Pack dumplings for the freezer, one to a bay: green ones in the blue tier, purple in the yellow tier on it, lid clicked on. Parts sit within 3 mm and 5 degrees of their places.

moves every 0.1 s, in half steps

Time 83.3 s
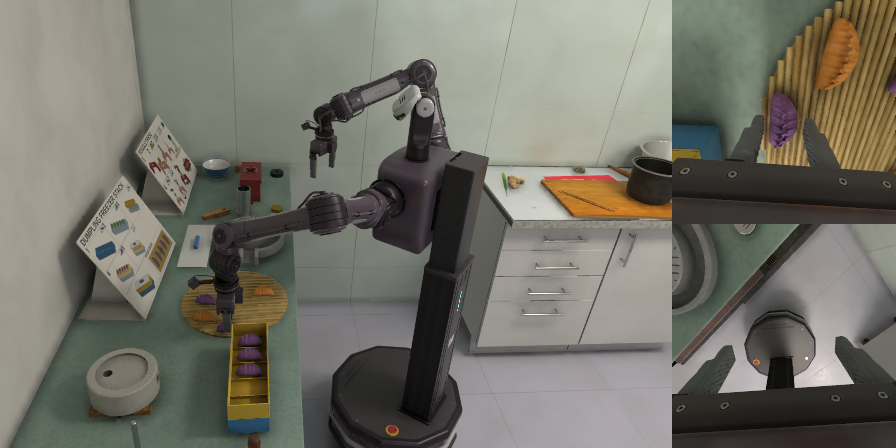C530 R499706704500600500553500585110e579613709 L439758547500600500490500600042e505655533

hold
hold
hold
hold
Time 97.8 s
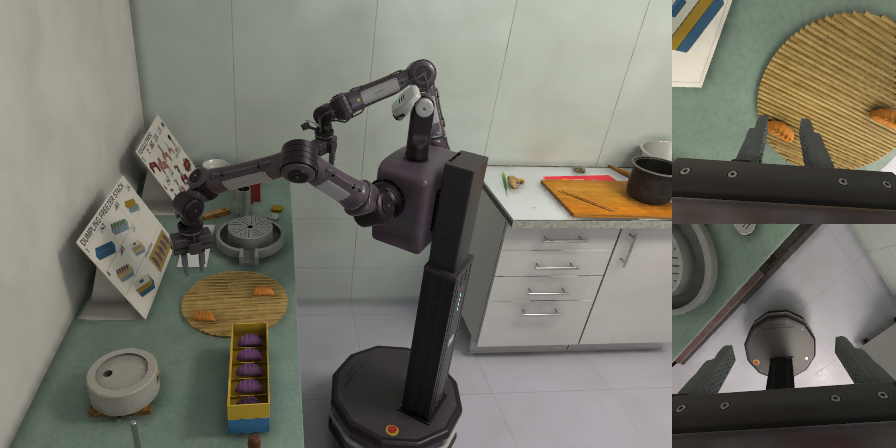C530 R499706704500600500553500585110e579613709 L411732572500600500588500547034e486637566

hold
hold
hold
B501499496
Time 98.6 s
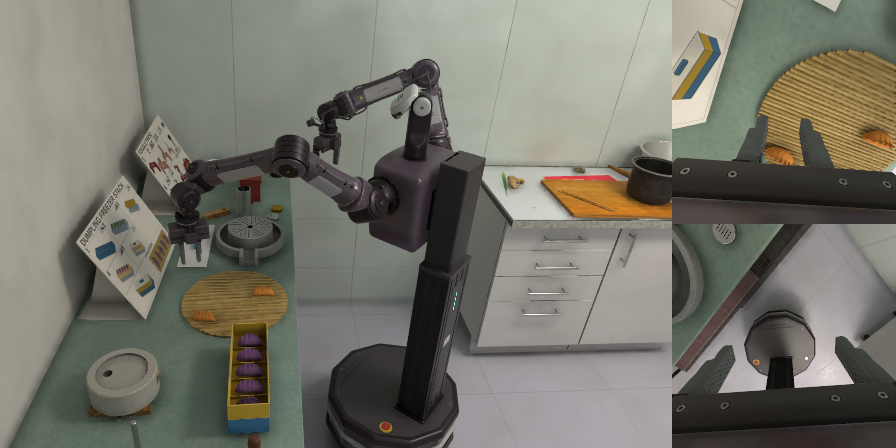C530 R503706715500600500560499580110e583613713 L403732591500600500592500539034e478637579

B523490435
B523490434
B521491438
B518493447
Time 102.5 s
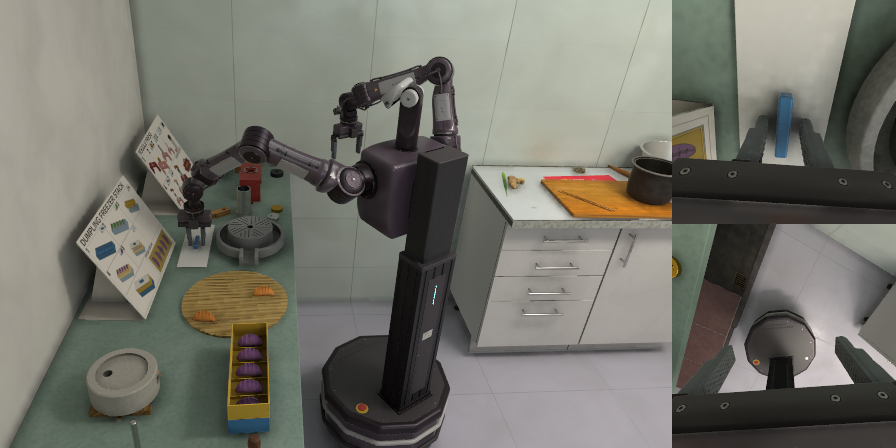C530 R521706747500600500580500560110e597613723 L391762657500600500599500510034e451651625

hold
L504496500500500500494
hold
L504498500500500500494
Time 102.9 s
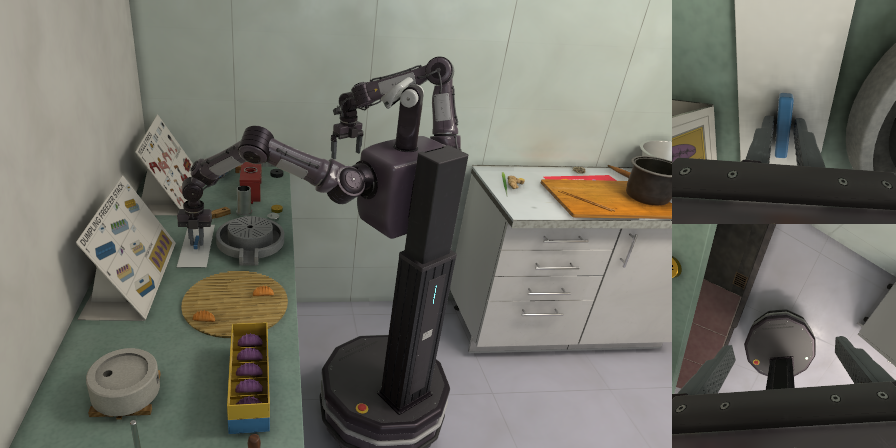C530 R521706747500600500580500560110e597613723 L391762657500600500599500510022e451651625

L502498499
L502498499500500500494
hold
hold
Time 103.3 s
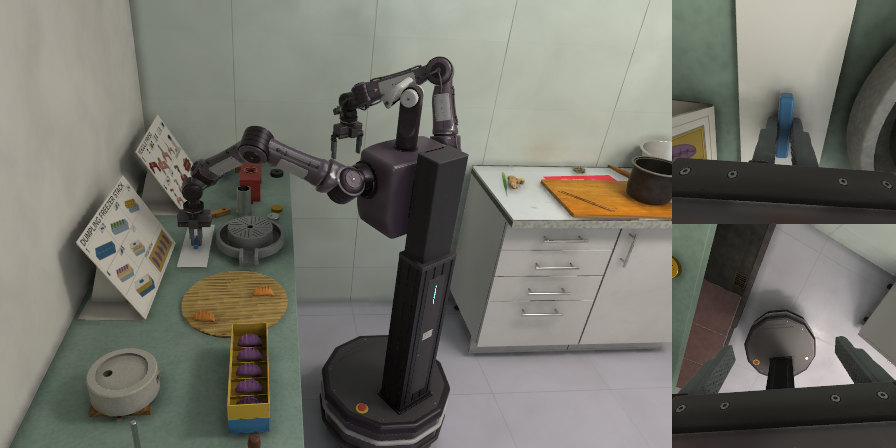C530 R521706747500600500580500560110e597613723 L391762657500600500599500510014e451651625

L504492500
L504468500500500500496
L503438498501500502504
L507406488
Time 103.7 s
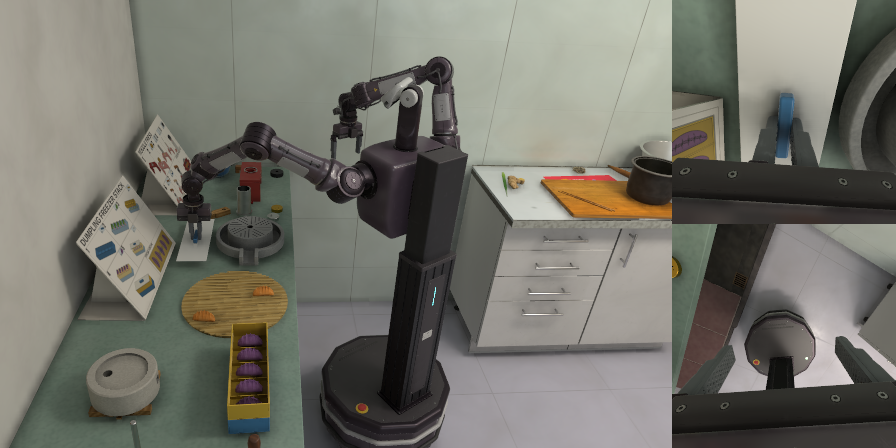C530 R521706747500600500580500560110e597613723 L391753657500600501599500510013e453648624

L512388474
L522396445
L531416418e543460444
L537442395
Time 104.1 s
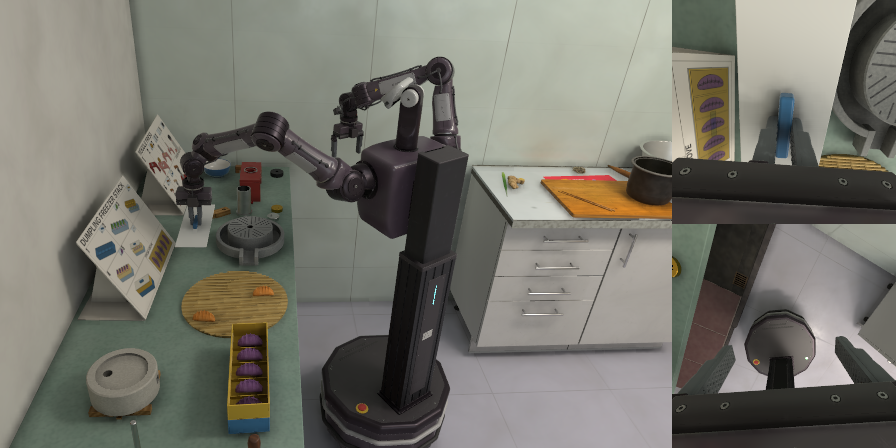C530 R521706747500600500580500560110e598613723 L395735646499600501600501510013e462636614

L541466383499498498500
L544484379
L544492379
L544494379
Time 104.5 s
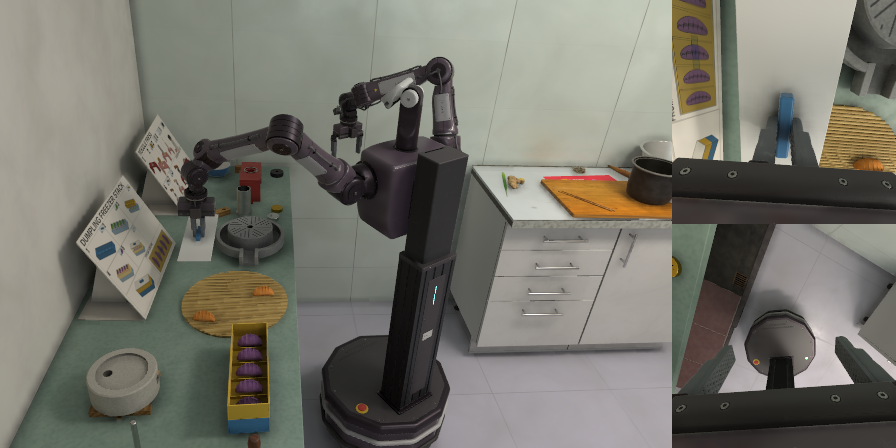C530 R521706747500600500580500560110e597613723 L404730617500600501599500511013e474632598

L544494377e549494450
L544494377497498499500e546502449
L544496379
L542496380
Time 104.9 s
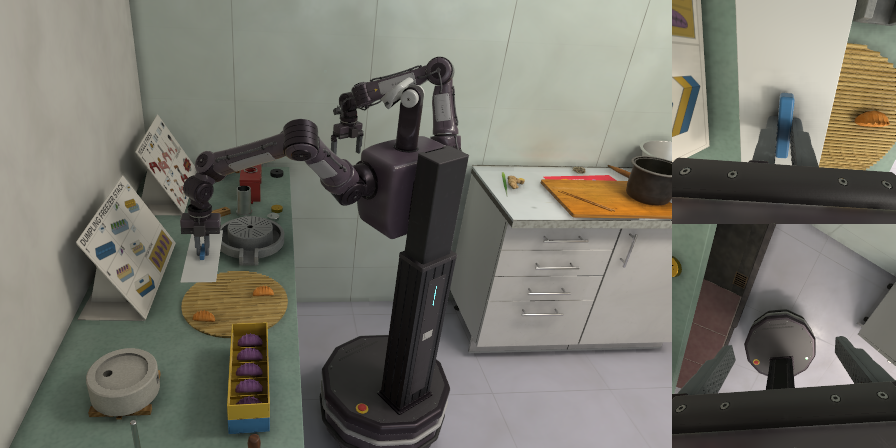C530 R521706747500600500580500560110e597613723 L413730590500600500599500511013e485631587

L543494382
L545494381
L544494379
L543494378500498500500
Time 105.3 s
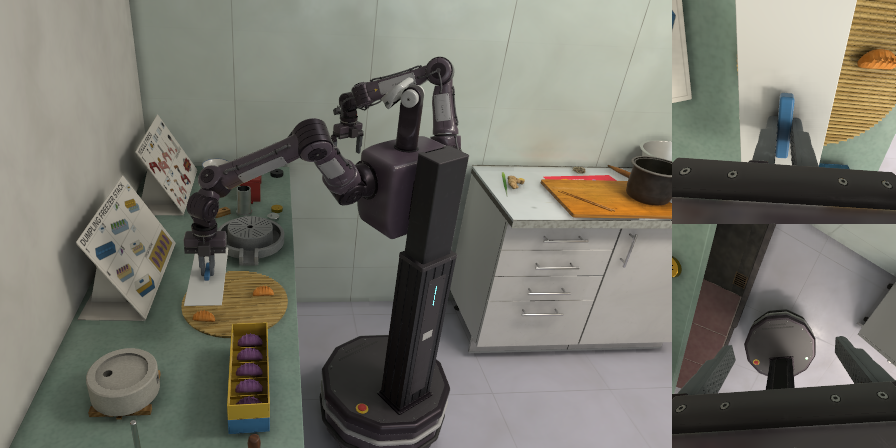C530 R521706747500600500580500560110e597613723 L423729564500600500599500512013e493629584

L544496379
L544496379
L542494380
L542494380
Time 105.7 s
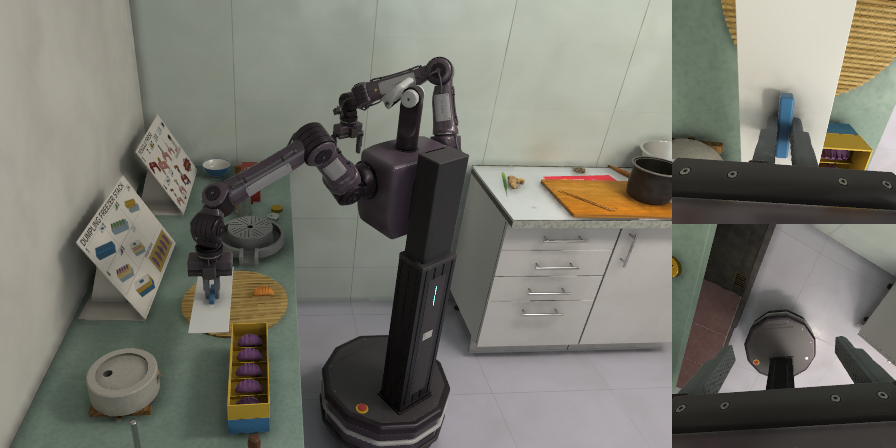C530 R521706747500600500580500560110e597613723 L432728537500600501599500512013e495631581

L542496380498498501500
L544496379e477526486
L542496380e470532486
L543496382e474548474
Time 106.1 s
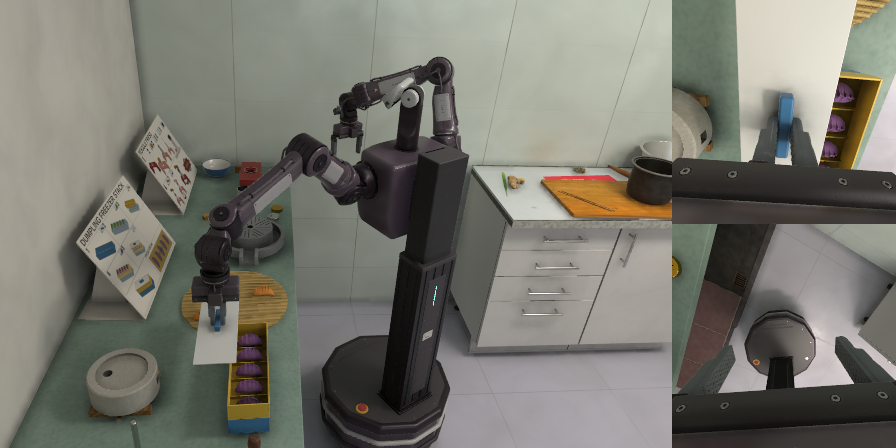C530 R521706747500600500580500560110e597613723 L441728510500600500599500513013e490637578

L541502390
L534508409
L524514434
L514510467
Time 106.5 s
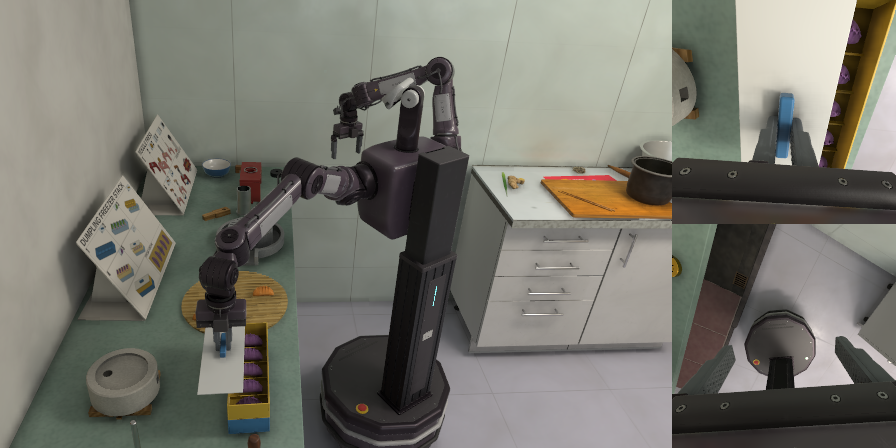C530 R521706747500600500580500560110e597613723 L447730493500600500599500513013e488650570

L506502491
hold
hold
hold
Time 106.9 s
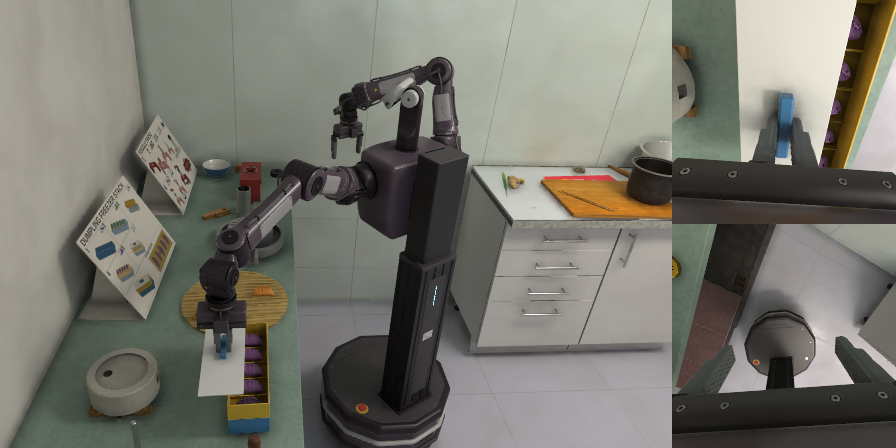C530 R521706747500600500580500560110e597613723 L447730492500600500599500513013e488651569

hold
L503500501
L503500501
hold
hold
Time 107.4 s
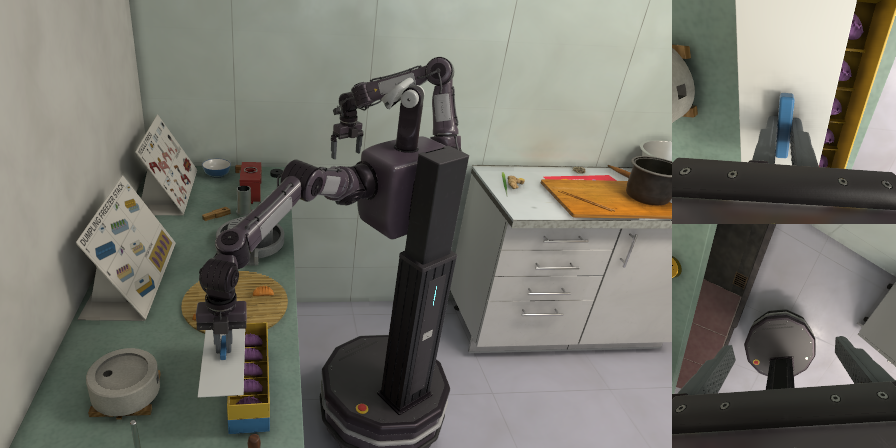C530 R521706747500600500580500560110e597613723 L447731492500600500599500513013e488651569

L523500502
L545502504
L558504505
L561508506497500499500
